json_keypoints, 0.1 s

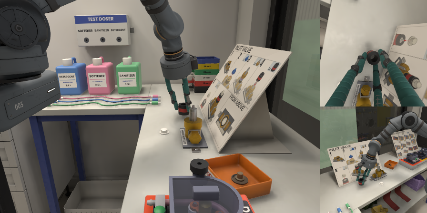R 521 356 53, 19 30 -93, 45 82 35, 42. Camera 464 -437 311, -4 95 -32, 100 3 -2
{"arm": {"points": [498.8, 320.1, 164.8, 507.3, 330.6, 41.6, 535.2, 381.8, 63.7]}}

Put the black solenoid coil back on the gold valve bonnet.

{"arm": {"points": [500.4, 286.6, 198.8, 511.5, 300.9, 77.3, 536.2, 343.5, 96.0]}}
